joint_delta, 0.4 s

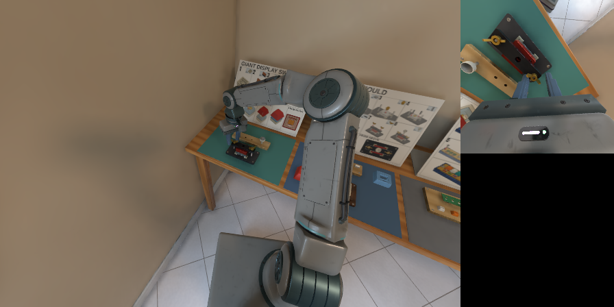R joints 9 42 48 94 -34 60 16, 559 219 70, 0 1 -100, -55 83 1, 35. Torso joints 449. Base. Camera 1 160 635, 64 8 -76, 13 -99 0

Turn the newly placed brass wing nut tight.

R504477519553501480476501 B500500499
